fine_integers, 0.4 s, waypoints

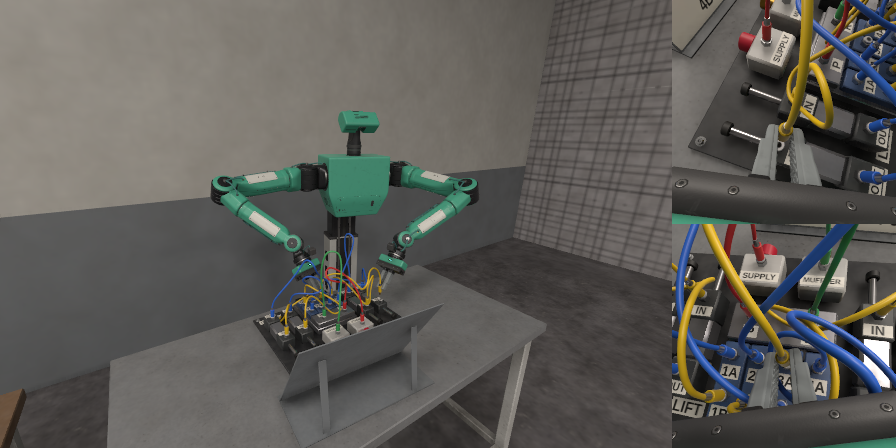R 522 -315 116, 53 34 -78, 54 -84 0, 13. L 555 -69 118, 28 -57 -78, -90 -44 0, 13. Base. Camera 1556 -603 706, -91 31 -29, 32 95 1
52187,-31536,11590,-26889,-7829,-9436,1263,55520,-6855,11761,22636,-14101,8001,1272,0,0,0

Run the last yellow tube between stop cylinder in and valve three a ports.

52366,-31398,10293,-26876,-7822,-9426,0,55400,-6463,10601,22309,-13914,8491,0,-24,42,2
